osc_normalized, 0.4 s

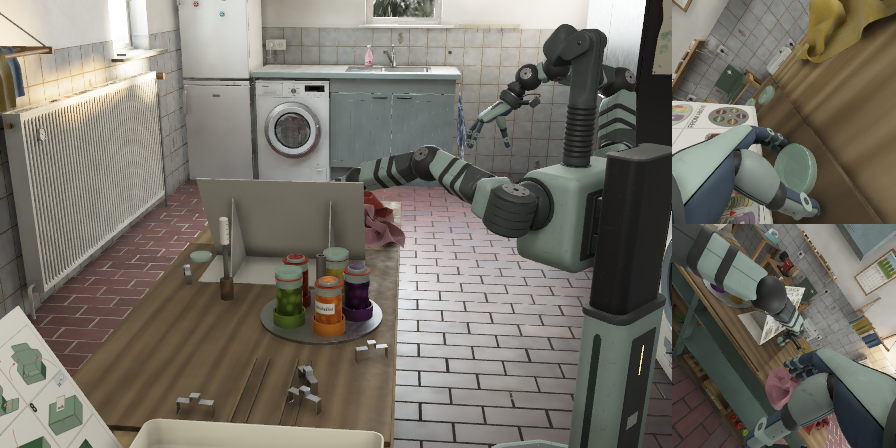R 353 -59 333, 0 0 -100, 63 78 -1, 81, tips 13 -10 103, 18 89 104, 3 90 105, -11 90 102. L 693 305 24, 0 0 -100, -61 -79 0, 73, tips 12 4 104, 20 -81 105, 5 -82 105, -8 -34 55. Base. Camera -816 1450 720, 73 -61 -31, -64 -77 0

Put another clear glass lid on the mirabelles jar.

[0.000, 0.000, 0.000, 0.000, 0.000, 0.000, -1.00, 0.000, 0.000, 0.000, 0.000, 0.000, 0.000, 0.000, 0.000, 0.000, 0.000, 0.000, 0.000, 0.000, 0.000, 0.000, 0.000, 0.000, 0.000, -0.48, 0.000, -0.042, 0.001, 0.000, 0.049, 0.000, 0.000, 0.049, -0.001, 0.000, 0.000, 0.000, 0.000, 0.000, 0.000]
